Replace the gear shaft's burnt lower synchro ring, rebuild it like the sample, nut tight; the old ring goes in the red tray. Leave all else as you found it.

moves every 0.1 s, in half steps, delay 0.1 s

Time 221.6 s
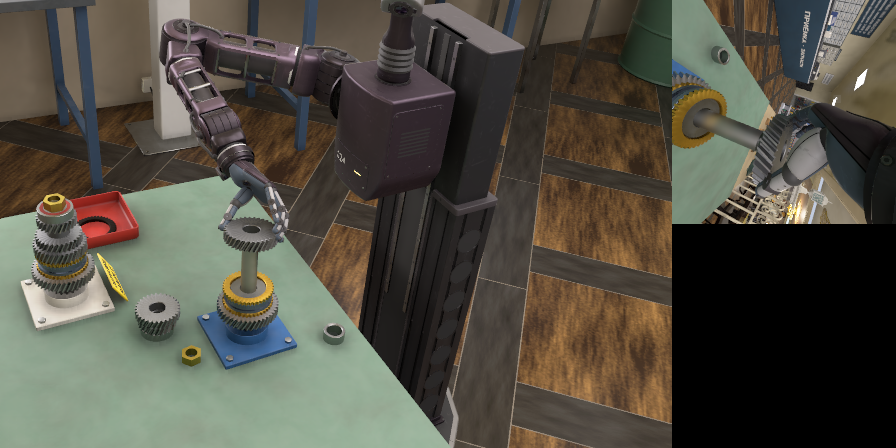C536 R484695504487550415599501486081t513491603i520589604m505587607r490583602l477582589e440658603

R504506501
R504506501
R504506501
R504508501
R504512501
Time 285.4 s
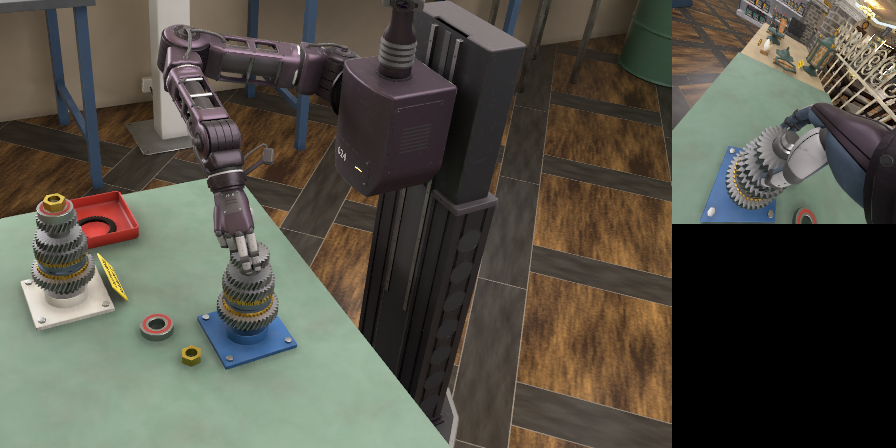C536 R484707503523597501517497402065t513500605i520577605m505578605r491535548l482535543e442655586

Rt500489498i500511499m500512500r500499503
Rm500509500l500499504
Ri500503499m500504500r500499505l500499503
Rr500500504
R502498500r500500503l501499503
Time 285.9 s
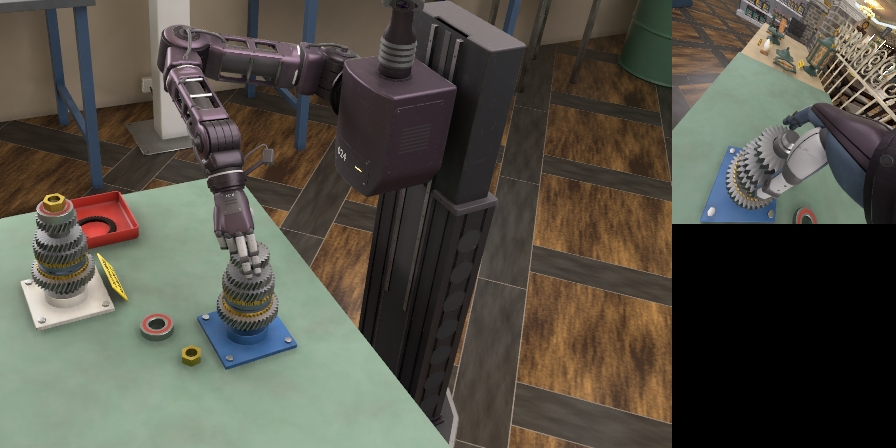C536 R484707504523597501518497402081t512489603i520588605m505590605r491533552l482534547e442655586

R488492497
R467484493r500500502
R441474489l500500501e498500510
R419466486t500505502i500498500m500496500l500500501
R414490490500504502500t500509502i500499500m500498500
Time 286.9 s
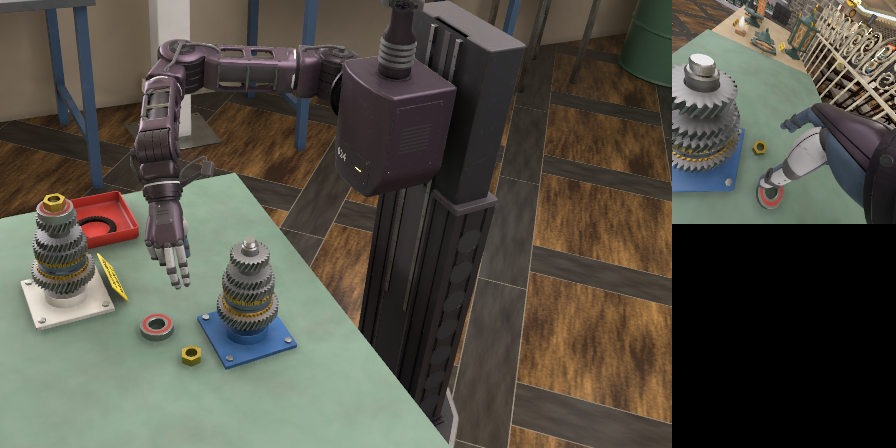C536 R454717501522598499506497400066t512503606i520579607m505583605r491534555l482533549e440663590

R454594506500518502500r500500501e501550504
R458592505500516502500m500504499l500500501e504552501
R473576502500512502500e505540497
R490554500i500502499
R498528500
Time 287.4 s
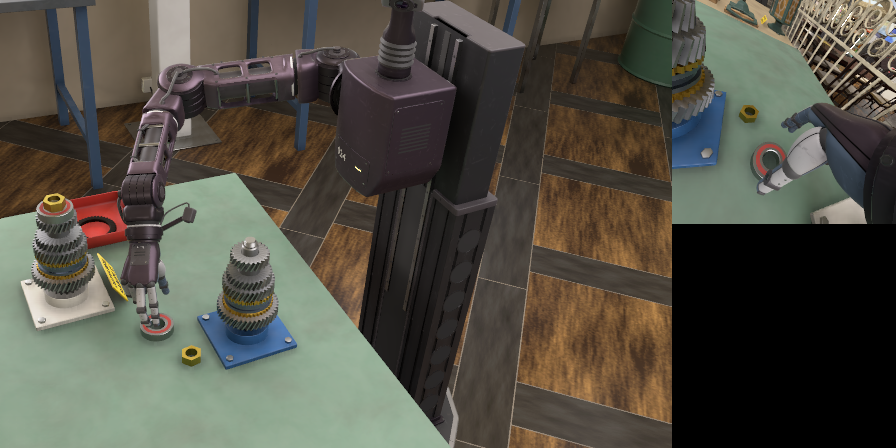C536 R444740502521598496492497400077t512494605i520583606m505584605r491534555l482533550e441677590

hold
hold
hold
hold
R502518498
R500534498
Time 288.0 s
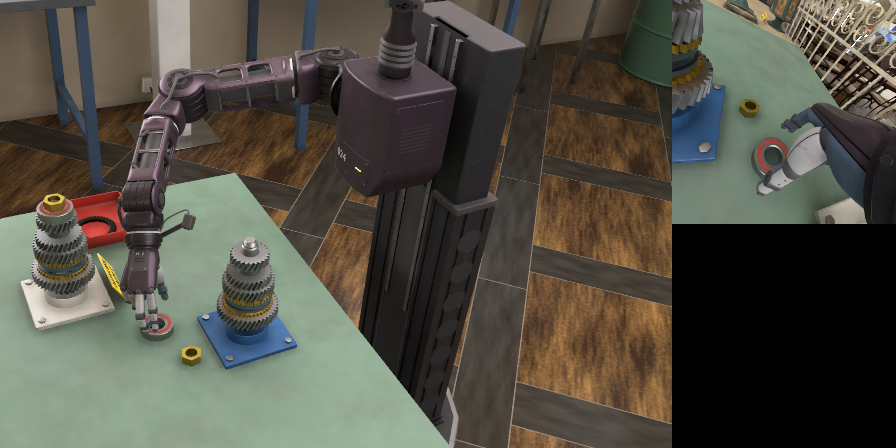C536 R443743502520598495492497400076t512494605i519581607m505584605r491534555l482533550e441679590

R500538498
R500530498
R502516498
hold
R502500500
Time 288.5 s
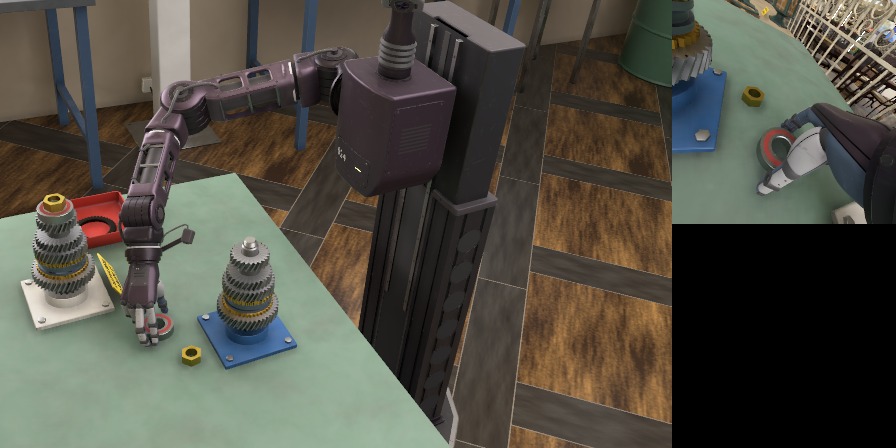C536 R443750502521598495492497400076t512494605i519581607m505584605r491534555l482533550e443685588

Rt500506500i501501499m500494500
Rt500512500i501494499m500488500
Rm500488500
Rt500510500m500488500
Rt500511500i500494499m500501500
Rt500499500i500491499
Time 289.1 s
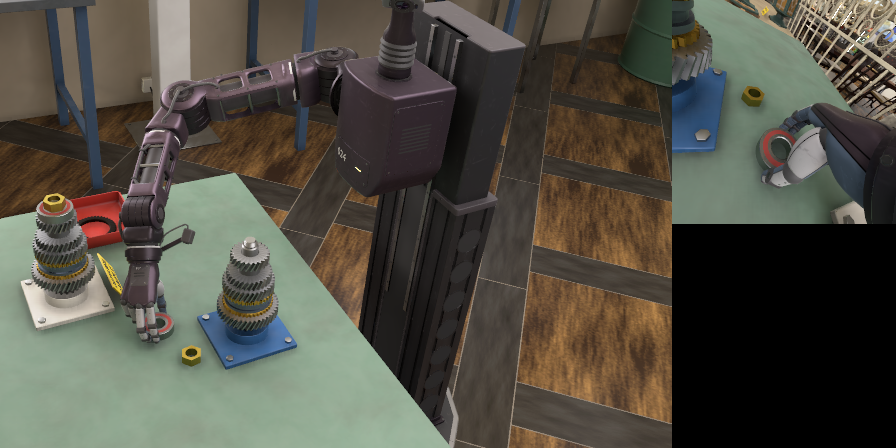C536 R443750502521598495492497400057t513505605i520575606m505573605r491534555l482533550e443685588

Rt500499500i500490500
Rt501513499i499496500m500492499r500500499
Rt502530496i498493500m500485498r500500498l501500498
Rt503542490i498486498m500480496r500500497
Rt503539490i499483498m500482496l501500498
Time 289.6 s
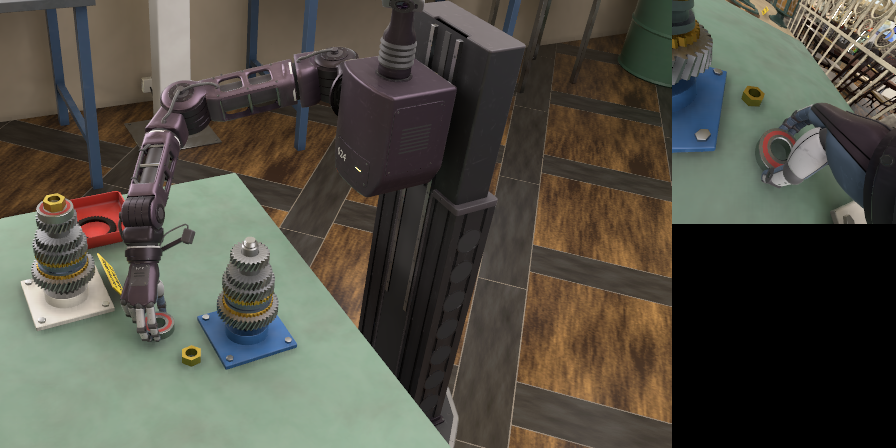C536 R443750502521598496492497400053t513506605i520571606m505572605r491534554l482533549e443684588

Rt503539489i499481497m499480495r500500498l501500498
Rr500500498
Rr500500498l500500498
hold
R502498498r500500498l500500498
R502486498
R502472498
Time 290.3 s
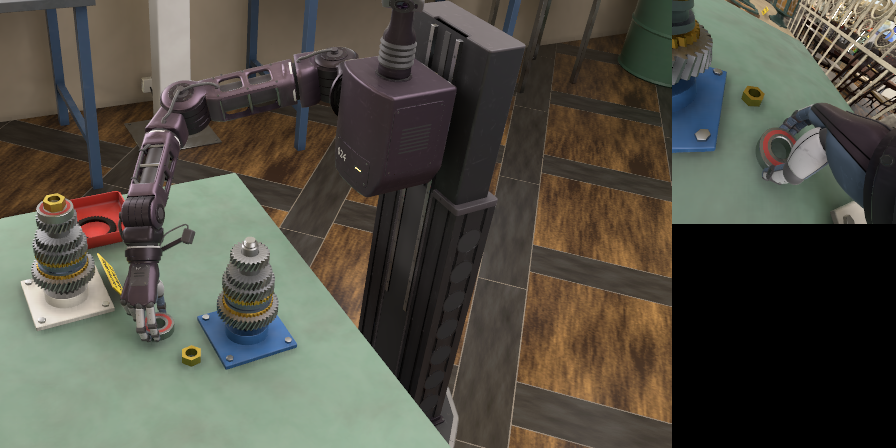C536 R443750502521598496492497400052t513508605i520572605m504572605r492533550l482533545e443684588

R502448498r500501498l500501499
R502424498e490450508
R502408498e490438508
R502398498
R504396501
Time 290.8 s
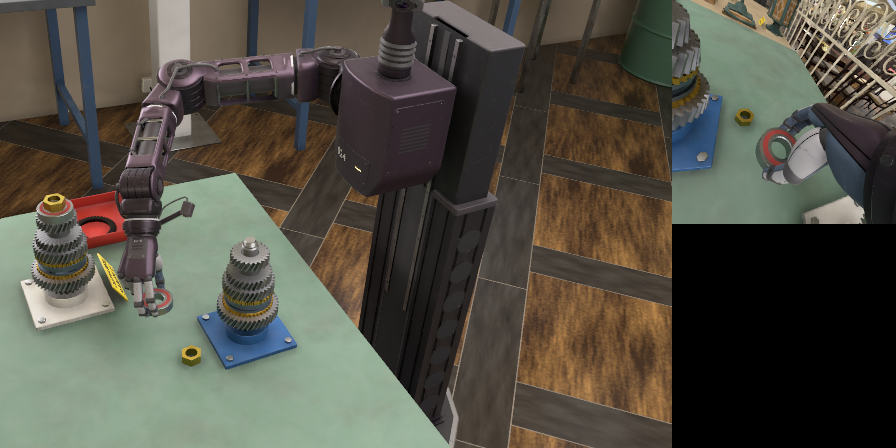C536 R443732502520598495492497400052t513508605i520572605m504572605r492534548l482534543e441674590

R506394499
R513396499t502538489r500501499l500501499
R521398498500496500500e503442505
R537404500500492500500
R555410502502490500500
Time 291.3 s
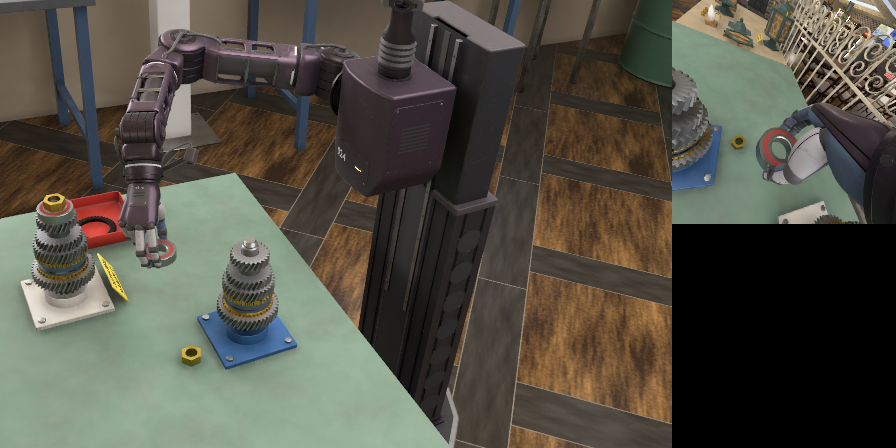C536 R445707502520598495493497400052t512508605i520572605m504572605r492535547l482535543e440659593

R575432502502488500500m501480495r499501500
R592452502500484500500
R600472501500482500500e508472490
R602484502500480500500e510474484
R598494503500482498500e508482481
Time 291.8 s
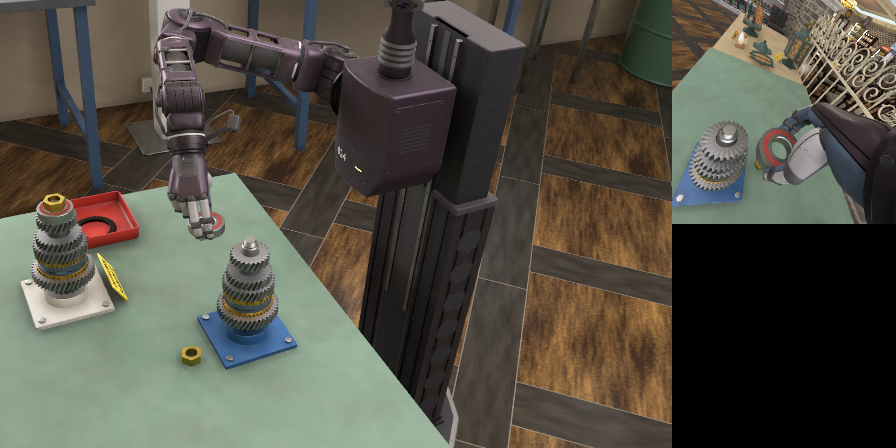C536 R468691503520598499507498400052t512507604i520571605m506572605r491536547l482535543e442649592

R585500502500484498500e509484479
R559510503500490500500e506494483
R533518501500494500500e500506490
R512516501e499508494
R504506499
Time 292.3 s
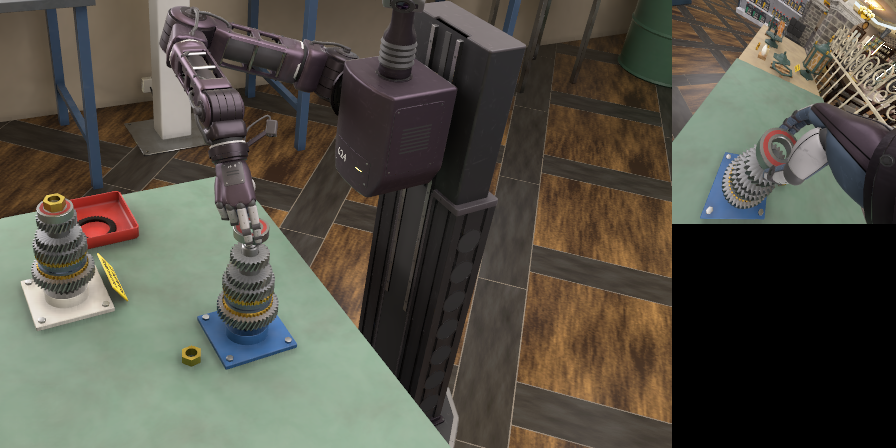C536 R484694504521598501518498402052t512507604i520571605m506572605r491536547l482535543e444646587

hold
hold
hold
R502502500
R502508500
R502510500
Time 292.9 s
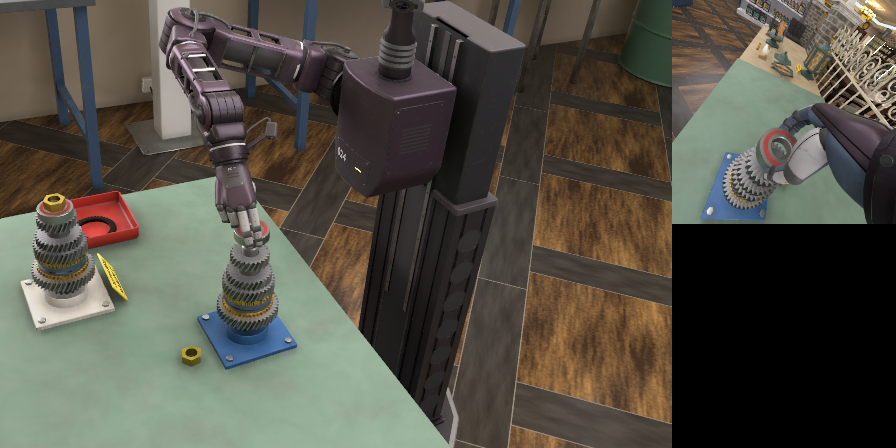C536 R484694504521598501518498402052t512507604i520571605m506572605r491536547l482535543e444646587

R502510498
R502508498t504538489r500501500
R502508500
R502510500
R502510500
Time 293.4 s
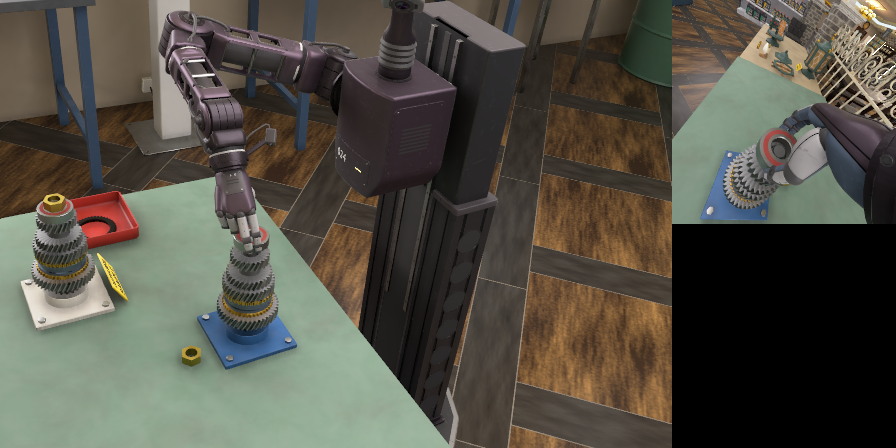C536 R484697504521598501518498402052t512507604i520571605m506572605r491536547l482535543e444648587

R504510499
R504508499
R504510501
R504510501
Rt506538490
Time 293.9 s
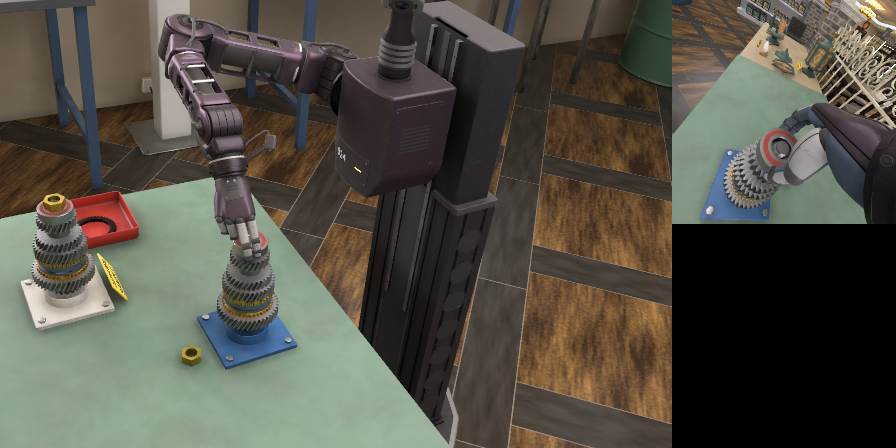C536 R484701504521598501518498402052t511507604i520571605m506572605r491536547l482535543e443649586

hold
hold
R504502501
R506504501
R506504501
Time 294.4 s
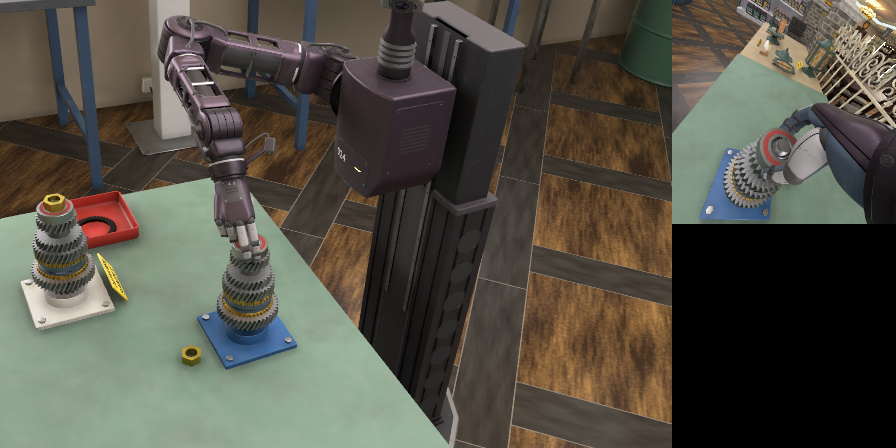C536 R484702504521598501518498402052t513507604i520571605m506572605r491536547l482535543e443650586

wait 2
Rt502520498i499490500m499489499
Rt500499500i500499500m500499500
R504502501t500498500i500502500m500502500
R504502501t501497500i500504500m501504500
Rt501489499i500510500m500510500r500500501l500500501
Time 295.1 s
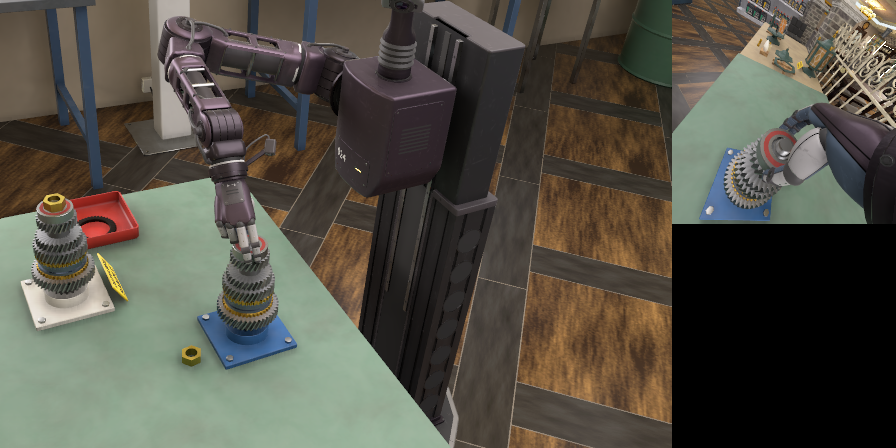C536 R484702504521598501518497402056t512505604i520573605m505574605r491536547l482535543e443651586

Rt501483498i500513499m500516500r500498505l500499504
Rt501488499i500509499m500512500r500499503
Rr500498505
Rt500499500i500501500r500499504l501499503
Ri500501500r500499504
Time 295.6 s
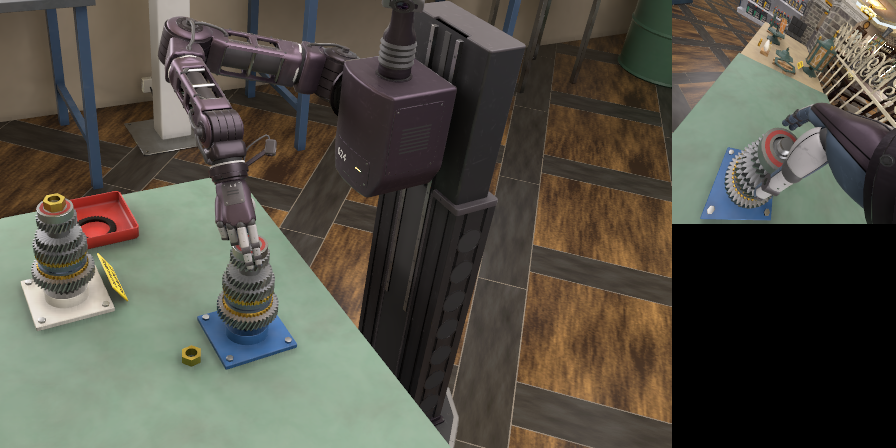C536 R484702504521598501518498402081t513489603i520586605m505589605r491535551l481534546e443651586

R500498498i500501500r500500502l501499502
R486492497i500502500l500500502
R471484494
R447476490
R429470487e496508509
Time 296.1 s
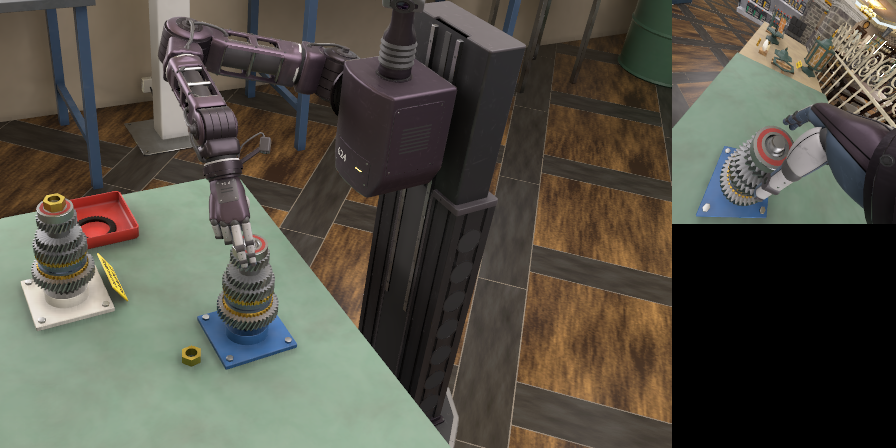C536 R481701503521598501518498402081t513489603i520589605m505590605r491534555l482533550e443651587

R431484481500494502500e498512500
R440506477499488506500
R463542472498480510500t500501500
R484574468495472511500
R494590464495468513500
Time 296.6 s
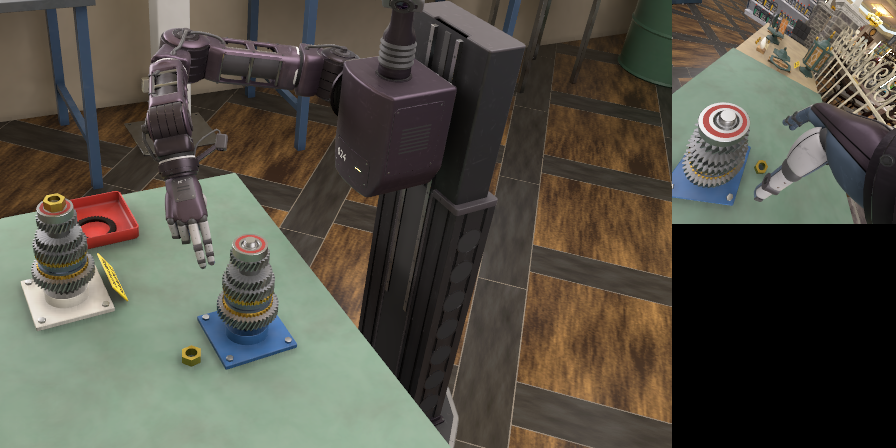C536 R464701498517598502527498404081t513489603i520588605m505590605r491534555l482533550e442657585

R496594464497468514500
R497596465497468514500e522562447
R497594467495468515500e525554450
R499590469495470513500
R499584475495474511500
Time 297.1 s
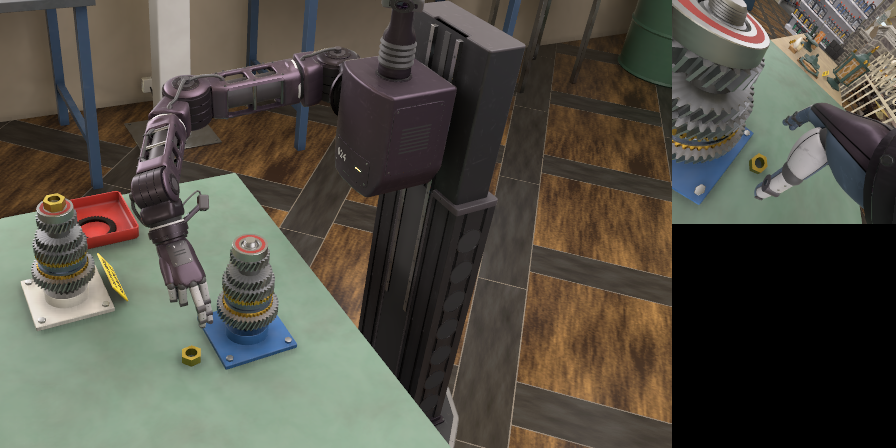C536 R462726488505600502554499416081t513490603i520588605m505590605r491534555l482533550e447675571

R499568484498484508500
R499544494499494504500
R500520500
R502506500
hold
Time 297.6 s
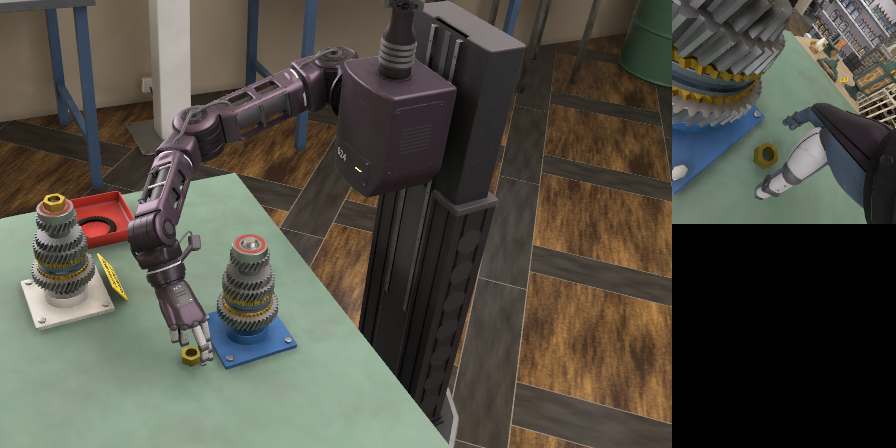C536 R461742485500600501565500424081t513490603i520588605m505590605r491534555l482533550e453685564

hold
hold
Ri499502499m500497500
Ri497502499m499480498
Ri495502499m499457484
Ri495502499m500454463
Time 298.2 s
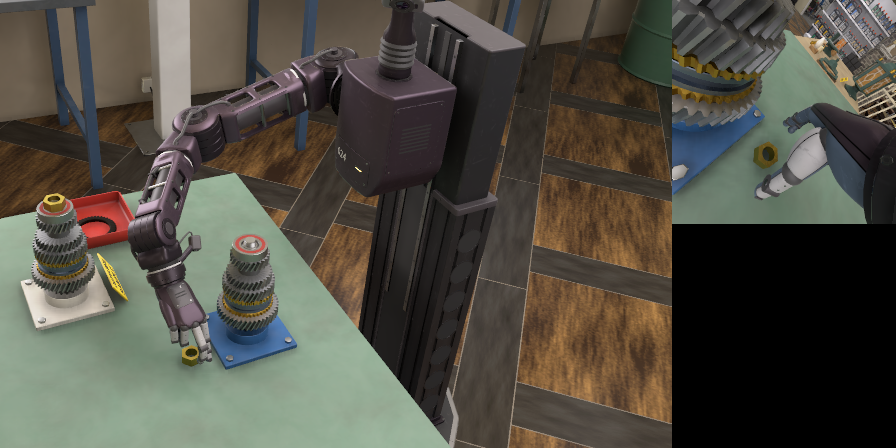C536 R461742485500600501565500424079t513490603i518587605m505575604r491534555l482533550e453685564

Ri496502499m500472464
Rm501490478
hold
Rm500499495
hold
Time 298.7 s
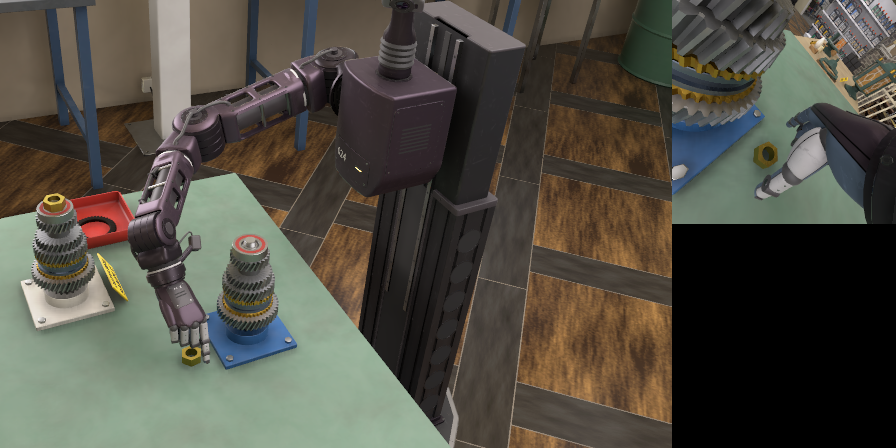C536 R461742485500600501565500424060t513490603i513589604m505536566r491534555l482533550e453685564

R502508500t500517501i500489501
R500526498500498502500
R498536498500496502500t500514501i500487501
R500534498i500494500
R502522500i500494500
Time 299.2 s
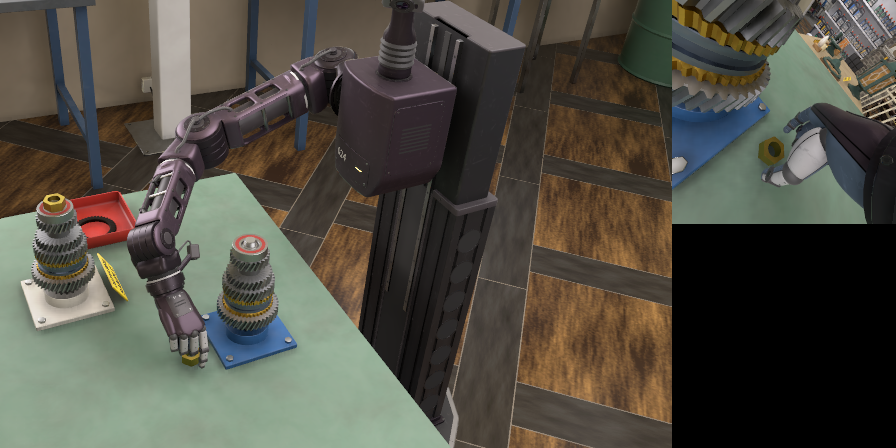C536 R461748484499600500566501425037t513506605i513575605m505536562r491534555l482533550e455688563

R502510500500500500500t500503500i500499500
Rt500508499i500495500m500500499r500500499l501500499
Rt499500500i500497500m501500500r501500500l501500500
Rt500505500i500491500m500500499r500500499l500500499
Rt500508500i500491500m500500501r500500501l500500501
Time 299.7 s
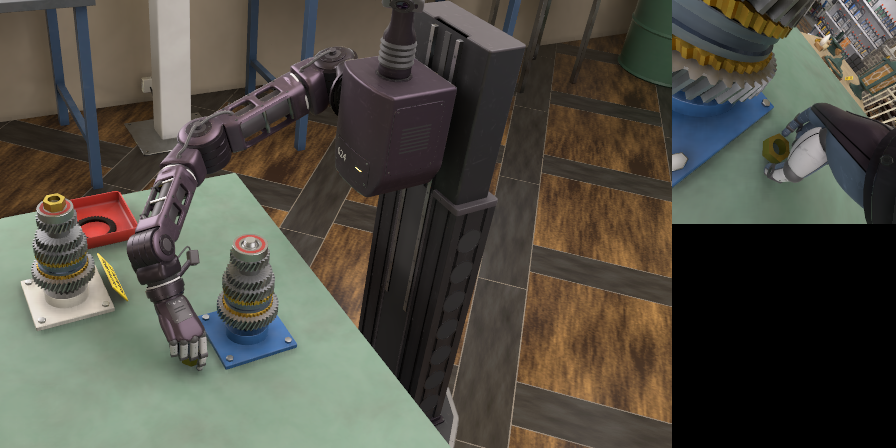C536 R461750484500600500566501425029t513511605i513569605m505536562r492534555l482533550e456690563

Rt500511500i500488500
Rt500511500i500488500
Rt500500499i500498500
Rt500505498i501494498m500500499r500500498l500500498
Rt501512497i502488496m500500497
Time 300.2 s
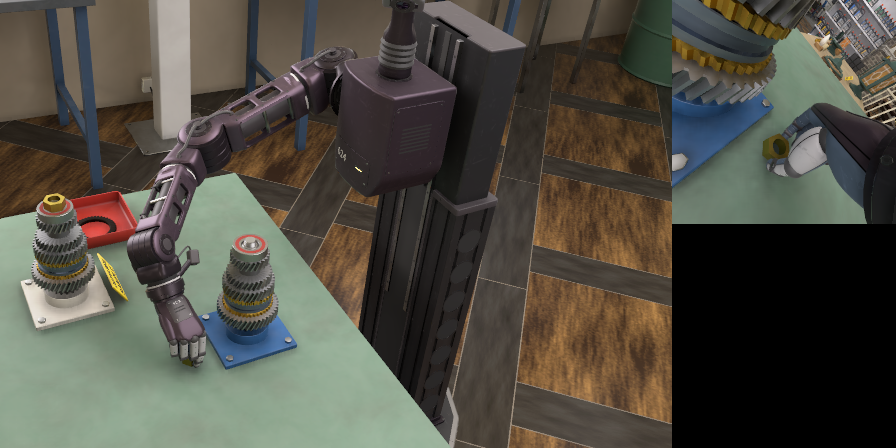C536 R461750484500600500566501425018t513518605i513560606m505536562r492534556l482533550e456690563

R502500500t501514497i502487496r500500497l501500498
Rt501516496i501486496m500500497l501501498
Rm500500497r500500498
Rr500500498l500500498
Rm500500497r500500498l500500498
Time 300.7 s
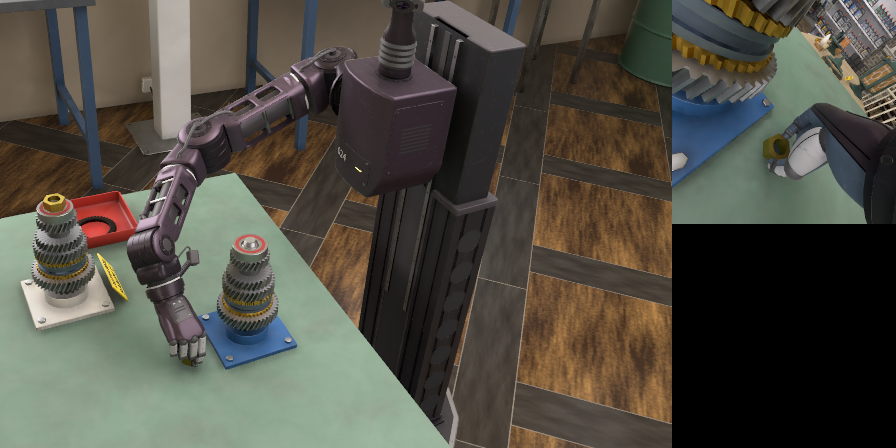C536 R461750484500600500566501425016t513519604i512558605m505536558r492534552l483534547e456690563

hold
R502492500m500500497r500500498l500500498
R502480500
R502462500m500501498r500500498l500501498e487472503
R502442498
R502422498
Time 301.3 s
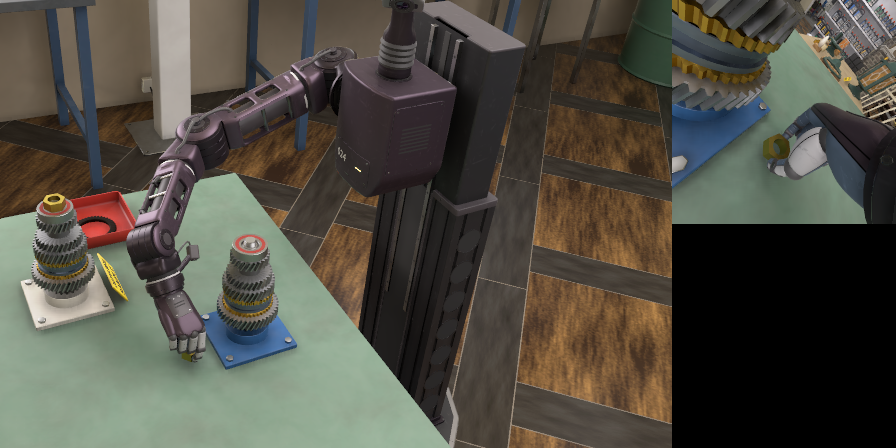C536 R461746484500600500566501425016t513519604i512558605m505537554r492534549l482534544e454687563

R502406500r500501499l500501499
R502398500
R504398501e489438504
R506398501500498500500e493440505
R507398504500496500500r499501499
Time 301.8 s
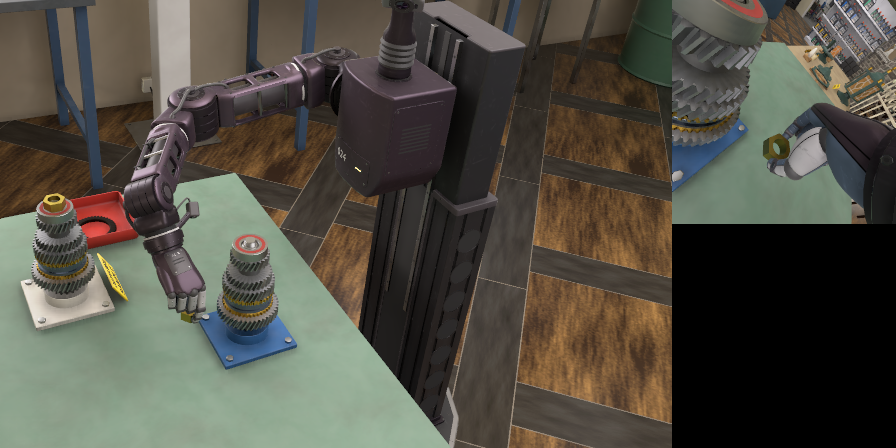C536 R461722484499600500566501425016t513519604i512558605m505537553r492535547l482535543e450673565

R516400510500490500500
R527406518500484498500e499448504
R539418529500478498500e497450512
R549440539502470500500e497458516
R556464545502466500500e496466520
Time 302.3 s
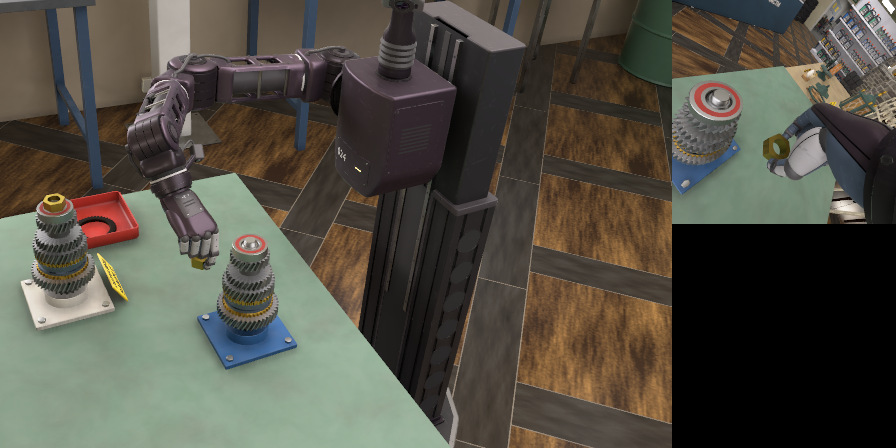C536 R466696488500600500574500433016t513519604i512558605m505537553r491535547l482535543e449659567

R558482545500466500500e494478517
R556494543500466498500e497482516
R554498543500468498500e497484512
R542506534500474500500
R528518520500484500500
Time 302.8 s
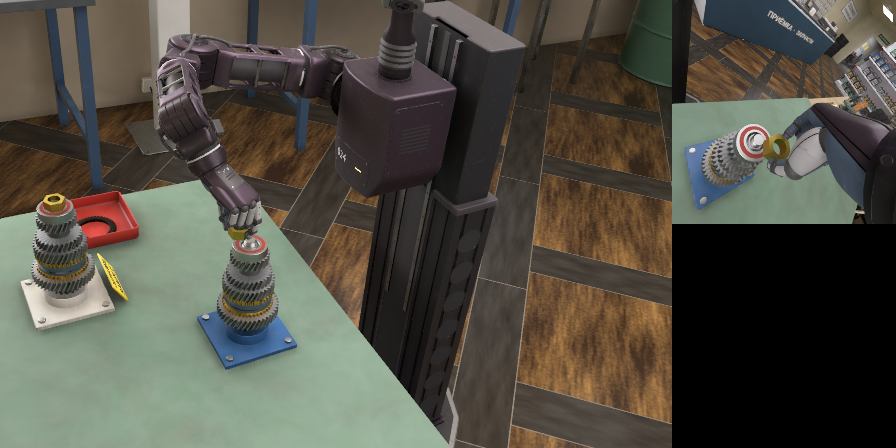C536 R479691499500600500590500456016t513519604i512558605m505537553r491535547l482535543e448652572

R516520510502492498500
R507512504
hold
hold
hold
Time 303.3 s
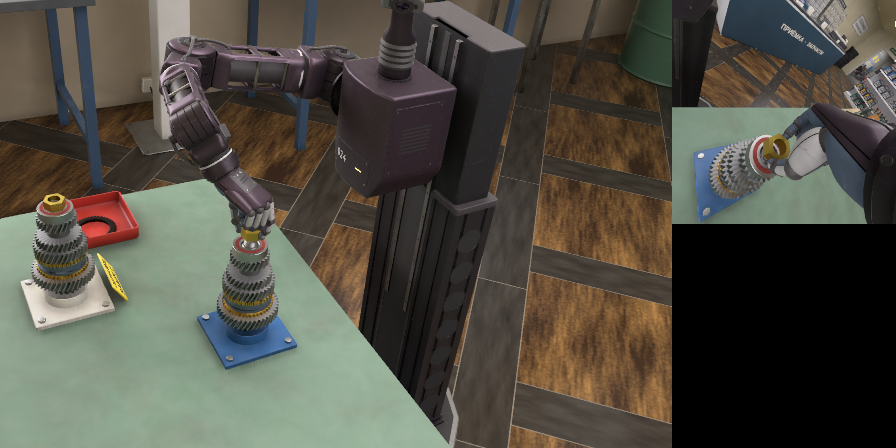C536 R484694503500600501594500466016t513519604i512558605m505537553r491535547l482535543e447654573

R502504498
R502508498
R502508498
R502508500
R502506500
R504504501500506500500
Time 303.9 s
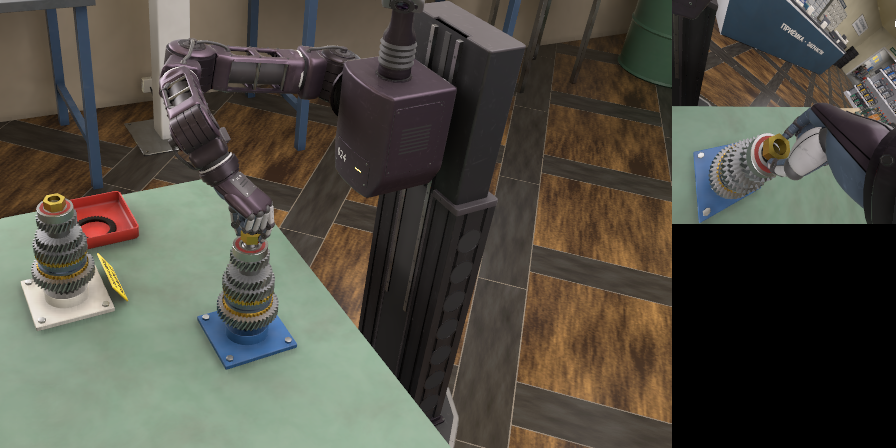C536 R484696503500600501594500466017t511519604i512558605m505537553r491535547l482535543e447655572

R503502503500540502500
R503502503500578502500e489454553
R502502500500598502500
R502502500500598500500
R504502501498590500500e539386519
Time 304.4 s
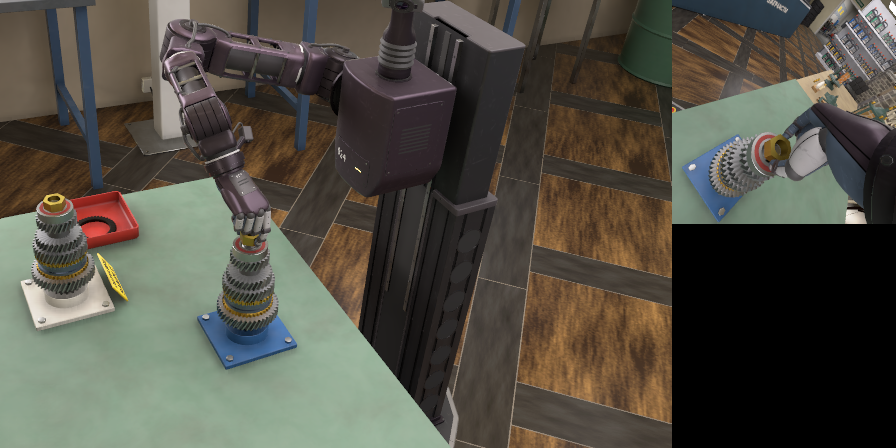C536 R483696503499600501575501433016t510519604i512558605m505537553r491535547l482535542e446647580

R504502501498580500500e562376499
R504502501500574500500
R504502501500572500500e545446481
R502502498500572500500t505515497r500501500
R502502498500578500500
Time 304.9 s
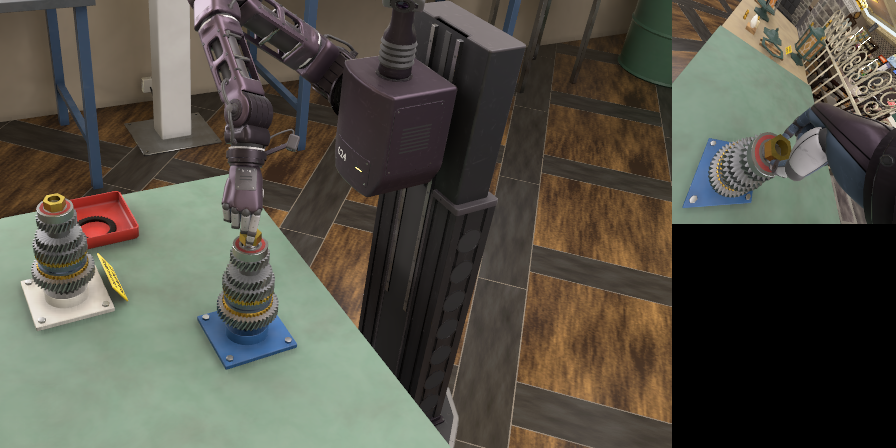C536 R483696503499600501501501400016t509519604i512558605m505537553r491535547l482535542e458622581

R502502498500590500500
R504502499500598502500
R502502498500602502500e547496435
R503502497500600502500e519532432
R503502497500600502500t505516497e517540432
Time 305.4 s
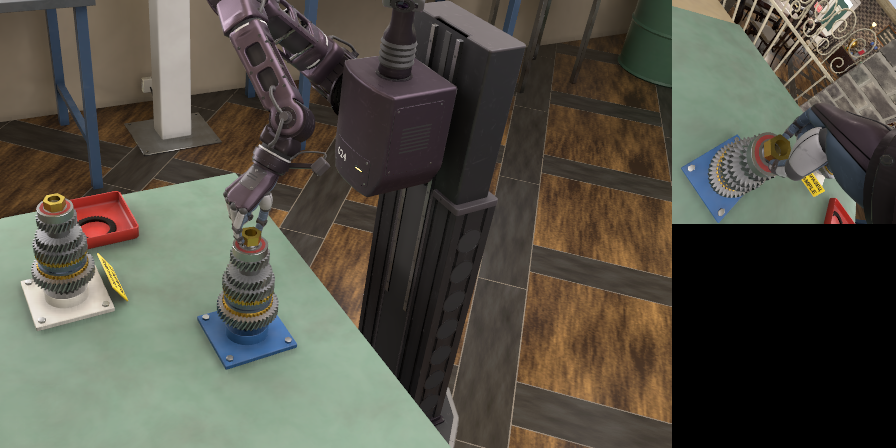C536 R483696504500600501433501426016t510519604i512558605m505537553r491536547l482535543e469618569

R502500498500582502500e538512447
R503494497500544502500
R503490497t507516496i502487497
R500490498500502500500
hold
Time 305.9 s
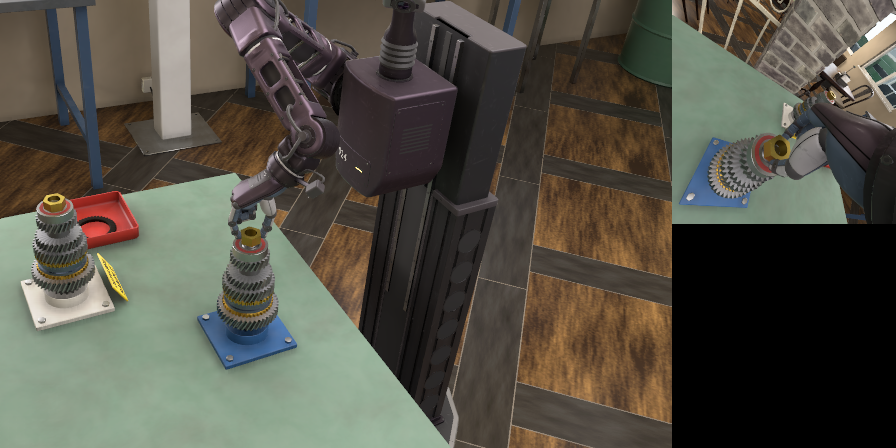C536 R483696504500600500402500482016t511519604i512558605m505537553r491536547l482535543e474622559

hold
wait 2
R501494496t502509498i501492498
Rt500501500i500499500
Rt500498500i500502500
Rt500496500i500504500
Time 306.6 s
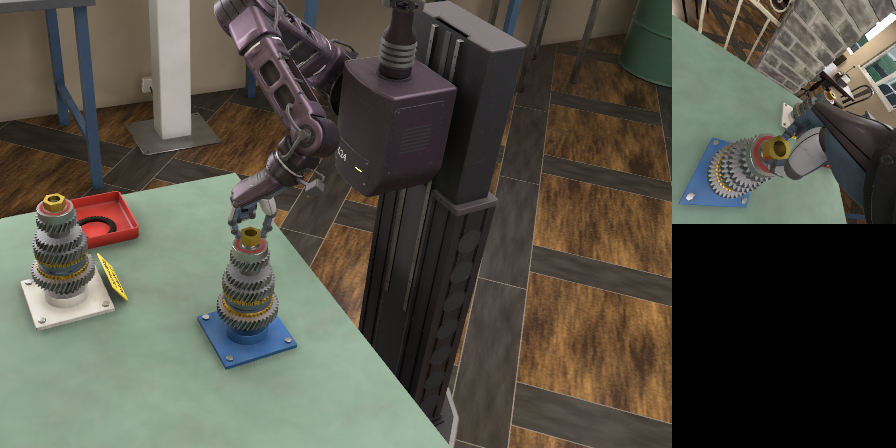C536 R483695504500600501402500482018t512517605i512559605m505537553r491536547l482535543e474621559

Rt500492500i500509500m500500502r500500501l500500501
Rt500481500i500520500m500500505r500499504l500499503
Rt501475498i501526498r500497504l501497504
Rt501482498i501519498m500500505r500498505l500499503
Rt501490498m500499504r500500503
